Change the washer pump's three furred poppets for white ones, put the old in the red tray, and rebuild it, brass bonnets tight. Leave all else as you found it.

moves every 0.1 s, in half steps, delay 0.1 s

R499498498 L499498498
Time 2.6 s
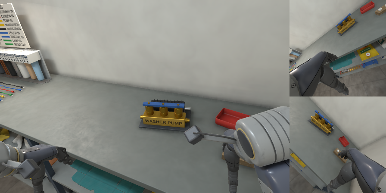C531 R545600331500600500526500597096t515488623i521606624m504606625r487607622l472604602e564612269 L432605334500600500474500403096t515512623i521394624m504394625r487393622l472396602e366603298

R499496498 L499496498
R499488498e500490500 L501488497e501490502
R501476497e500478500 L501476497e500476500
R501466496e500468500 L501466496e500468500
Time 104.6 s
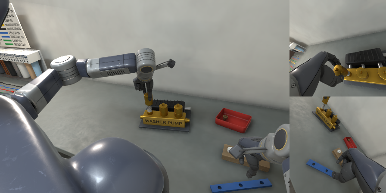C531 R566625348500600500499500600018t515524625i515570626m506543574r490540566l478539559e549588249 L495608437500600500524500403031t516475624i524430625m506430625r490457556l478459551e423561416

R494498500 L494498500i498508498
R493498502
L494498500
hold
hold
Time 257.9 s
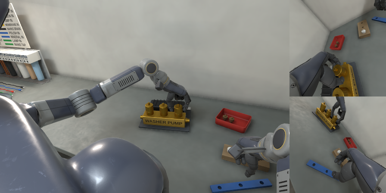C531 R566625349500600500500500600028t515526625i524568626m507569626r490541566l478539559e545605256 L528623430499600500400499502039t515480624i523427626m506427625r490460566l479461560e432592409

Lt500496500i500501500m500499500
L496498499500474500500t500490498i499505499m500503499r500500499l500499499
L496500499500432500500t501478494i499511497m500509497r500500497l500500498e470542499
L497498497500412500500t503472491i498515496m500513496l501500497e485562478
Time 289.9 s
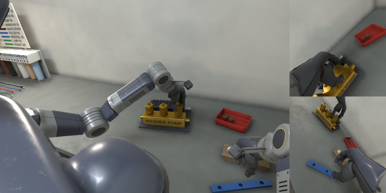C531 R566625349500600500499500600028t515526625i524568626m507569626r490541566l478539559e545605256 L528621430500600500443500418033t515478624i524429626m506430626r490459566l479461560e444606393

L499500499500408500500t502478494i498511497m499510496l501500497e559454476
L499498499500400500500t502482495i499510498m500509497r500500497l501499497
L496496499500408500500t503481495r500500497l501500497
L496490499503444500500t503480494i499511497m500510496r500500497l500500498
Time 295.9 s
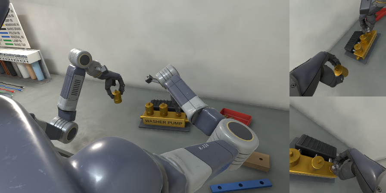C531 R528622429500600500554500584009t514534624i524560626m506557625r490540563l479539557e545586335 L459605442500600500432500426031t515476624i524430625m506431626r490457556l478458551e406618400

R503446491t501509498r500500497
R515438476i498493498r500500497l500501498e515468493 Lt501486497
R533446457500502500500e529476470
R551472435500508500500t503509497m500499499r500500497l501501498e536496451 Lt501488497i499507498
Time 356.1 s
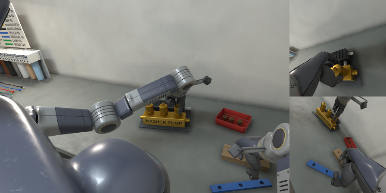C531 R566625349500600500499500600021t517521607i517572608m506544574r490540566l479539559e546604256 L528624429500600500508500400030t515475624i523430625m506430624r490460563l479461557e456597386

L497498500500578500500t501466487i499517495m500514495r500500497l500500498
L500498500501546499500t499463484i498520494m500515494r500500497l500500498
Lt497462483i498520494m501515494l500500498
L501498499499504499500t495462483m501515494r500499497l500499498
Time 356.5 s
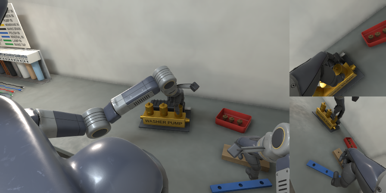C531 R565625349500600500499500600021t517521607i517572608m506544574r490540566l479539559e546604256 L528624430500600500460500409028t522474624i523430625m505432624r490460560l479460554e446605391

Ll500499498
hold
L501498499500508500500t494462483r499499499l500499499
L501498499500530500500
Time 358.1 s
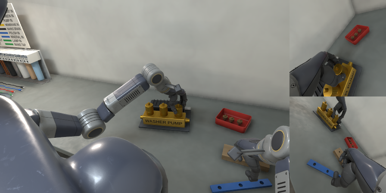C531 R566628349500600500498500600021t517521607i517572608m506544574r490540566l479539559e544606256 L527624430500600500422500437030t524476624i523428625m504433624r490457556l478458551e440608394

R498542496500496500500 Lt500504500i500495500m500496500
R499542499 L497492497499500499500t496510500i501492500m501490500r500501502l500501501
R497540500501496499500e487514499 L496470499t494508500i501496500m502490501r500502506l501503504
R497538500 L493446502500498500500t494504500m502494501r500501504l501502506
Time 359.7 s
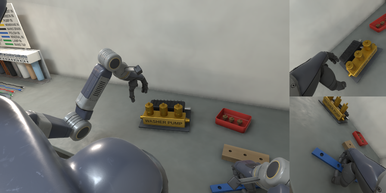C531 R566650348500600501494499600013t517526606i518565607m506543574r490540566l479539559e536615256 L482606438501600500446500416071t515496624i523411625m507411625r490460566l479461560e421614400

Rt500504501i500496501 L400494518501482501500
Rt500500501i500500501 L401494516500482503500
Rt501504498i501496498m500500498r500500498l500500499 L401494516499484501500
Rt501509496i501492496m500500497r500500497l500500497 L406496517499484501500
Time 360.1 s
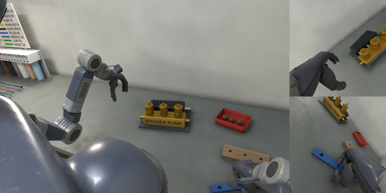C531 R566650348500600501494499600011t517527607i518563608m506543574r490540566l479539559e536615256 L460605443500600500458501409071t515496624i523411625m507411625r490460566l479461560e410618399

Rt501511496i502490495m500500497r500500497l501500497 L422496514500484500500
Rt501510496m500500497r500500497 L444496510500486500500
Rm500500497r500500497l501501498 L470498505499492501500
Rm500500497r500500497l501501498 L492498500
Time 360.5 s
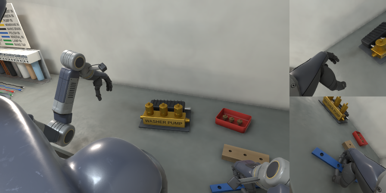C531 R566650348500600501494499600010t517529606i518564607m506543570r490540563l479539556e536615256 L443604446501600500468500405071t515496624i523411625m507411625r490460566l479461560e403620398

Rm500500497r500500497l500500498
Rm500500497r500501497l500500498
R497504500
Rm500500497r500501498l500501498
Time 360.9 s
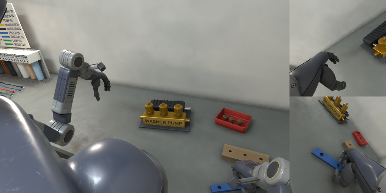C531 R566650348500600501494499600010t518529606i518564607m506544566r490540559l479540553e536615256 L442604446500600499469500405071t515496624i523411625m507411625r490460566l479461560e403619399

L500500500
hold
Rm500501499r500501499l500501499
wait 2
R497488500r499501499 L499500499
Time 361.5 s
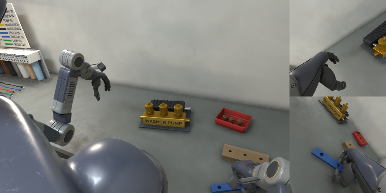C531 R566650348500600501494499600010t518529606i518564607m506544563r490542557l478541551e536615256 L442604446500600500469500405071t515496624i523411625m507411625r490460566l479461560e403619399

R497470500
R497446500
R494428503e531466502
R483420520500504500500e541460512
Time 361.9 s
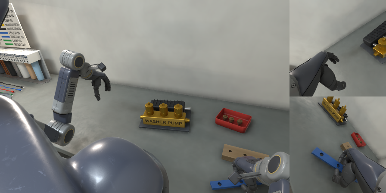C531 R566642349500600500494500600010t518529606i518564607m506545563r490543556l478542551e540611256 L443604446500600499469499405071t515496624i523411625m507411625r490460566l479461560e403619399

R472418537500508500500
R464420552500510500500
R459424560500510500500
R455432567500510500500
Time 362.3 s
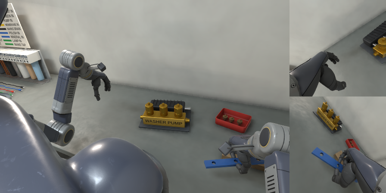C531 R561626356500600500499500600010t518529606i518564607m506545563r490543556l478542551e548605261 L442604446500600500469500405071t515496624i523411625m507411625r490460566l479461560e403619399

R451442572500510500500e545454571
R445462578500510500500e537460580
R442482583500510500500e526472589
R441494588501510501500e516478593
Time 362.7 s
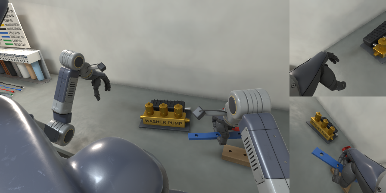C531 R549614375500600499507501600010t518529606i518564607m506545563r490543556l478542551e559594282 L442604446500600500469500405071t515496624i523411625m507411625r490460566l479461560e403619399

R442498589503512500500e508480596
R441498588501512499500e501482598
R441498588500510500500e492480601
R441498588500510500500e484480601
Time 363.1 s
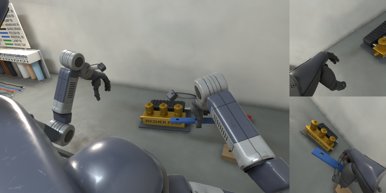C531 R538614393500600500515500599010t518529606i518564607m506545563r490543556l478542551e560590298 L442604446500600500469500405071t515496624i523411625m507411625r490460566l479461560e403619399

R441500585501510499500e475480598
R442498586503510500500e467480595
R442498586503510500500e458482593
R442498586e452480587
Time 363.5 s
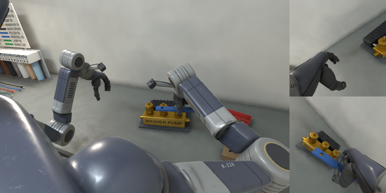C531 R525614413500600500522500597010t518529606i518564607m506545563r490543556l478542551e555585320 L442604446500600500469500405071t515496624i523411625m507411625r490460566l479461560e403619399

R444500582
R456506566
R471514544
R488512519
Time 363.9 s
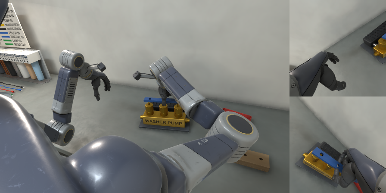C531 R514614431500600500525500597010t518529606i518564607m506545563r490543556l478542551e544582338 L442605447500600499469500405071t515496624i523411625m507411625r490460566l479461560e403619398

R499506501
hold
hold
hold
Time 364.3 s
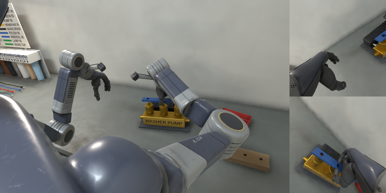C531 R512616434500600500525500597010t518529606i518564607m506545563r490543556l478542551e542582340 L442604446500600499469500405071t515496624i523411625m507411625r490460566l479461560e403619398

hold
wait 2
R501498493
hold
hold
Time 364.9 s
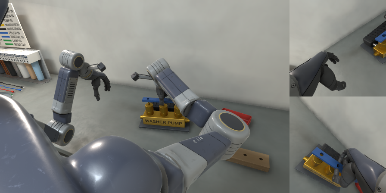C531 R512616434500600500525500597010t518529606i518564607m506545563r490543556l478542551e542583340 L442605446500600499469499405071t515496624i523411625m507411625r490460566l479461560e403619398

hold
R500500497
R501502496
R501504496
R501504499
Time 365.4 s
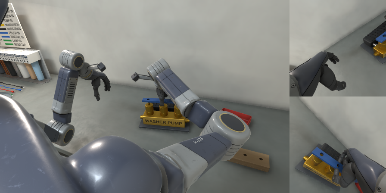C531 R512617434500600500525500597010t518529606i518564607m506545563r490543556l478542551e542583339 L442605446500600499469499405071t515496624i523411625m507411625r490460566l479461560e403619398

R500508497
R500510497
R500510497
R500512497
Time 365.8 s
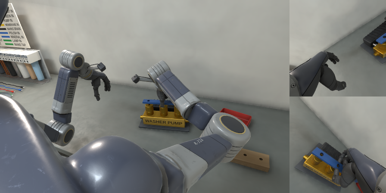C531 R513619434500600500525500597010t518529606i518564607m506545563r490543556l478542551e542584339 L442605446500600499469500405071t515496624i523411625m507411625r490460566l479461560e403619398

R500514497
R500512497
R500506497
hold
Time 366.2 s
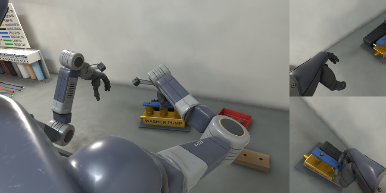C531 R513622434500600500525500597010t518529606i518564607m506545563r490543556l478542551e542586338 L442605446500600499469499405071t515496624i523411625m507411625r490460566l479461560e403619398

hold
Rt500505498i501494498
R500500497500498500500t500499500i500499500
Rt500498500i500501500
Rt500497501i500503500
Rt500496501i500504500
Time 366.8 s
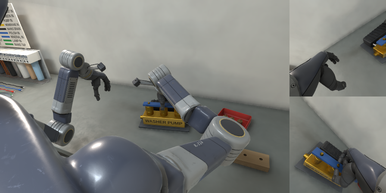C531 R513622434500600500524500597011t518528606i518564607m506545563r490543556l478542551e542586338 L442604446500600499469500405071t515496624i523411625m507411625r490460566l479461560e403619398

R500496497t499492500i499509500m500499503r500499502l500499501
R500476497t499490501i498510500m500500506r501497503l501497503e503484503
R498452496t498494499i498506500m500500506r500498506l501498505e504468507
R497436483t499499499i499501500m500500506r500499504
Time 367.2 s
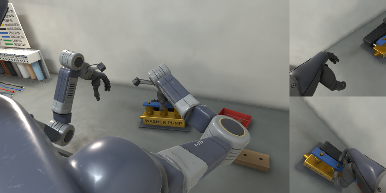C531 R513620434500600500524500597023t517520607i517573607m506544566r490541558l478540552e542585339 L442605446500600499469499405071t515496624i523411625m507411625r490460566l479461560e403619398

R494434469m500499505r500500503l500500502 L500498497
R492450442t500501500m500500504r500500502l500501503
R487468418t499495502i499505502m500500502r500500502l500500504
R487478407t499490510i498513514m500500501r500500502l500500502e533502457
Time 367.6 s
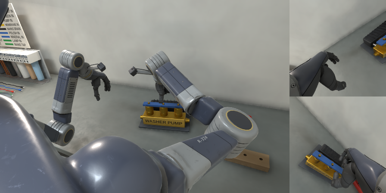C531 R511608427500600501524499597025t516519606i516575607m506543573r490540563l478539557e546579336 L442605447500600499469499405071t515496624i523411625m507411625r490460566l479461560e403619399

R487482407t499487516i499511516r500500502l501500501e532502456
R485482408t500490513r500500502e526504458
R485484411i501502503e522502463
R487488424i500502501e518498470
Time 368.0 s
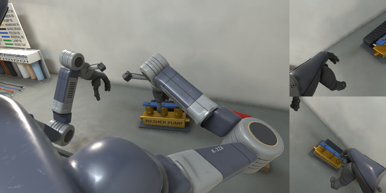C531 R508603407501600501524499597045t515505621i515588623m506543574r490540565l479539559e553580327 L442604446500600499469499405071t515496624i523411625m507411625r490460566l479461560e403619398

R490490444
R494492469
R495496487
hold
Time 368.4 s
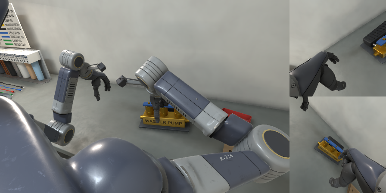C531 R506601394500600501524499597047t515504623i515590624m506543574r490540566l479539559e556580321 L442604446500600499469499405071t515496624i523411625m507411625r490460566l479461560e403619399

R500500497
hold
hold
hold
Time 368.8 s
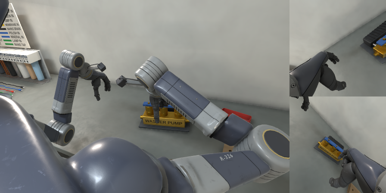C531 R506601394500600500524500597047t515504623i515590624m506543574r490540566l479539559e556580321 L442605446500600499469499405071t515496624i523411625m507411625r490460566l479461560e403619399

hold
hold
hold
hold
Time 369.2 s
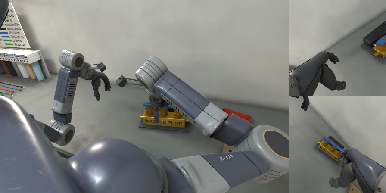C531 R506601394500600500524500597047t515504623i515590624m506543574r490540566l479539559e556580321 L442605446500600499469500405071t515496624i523411625m507411625r490460566l479461560e403619399

done
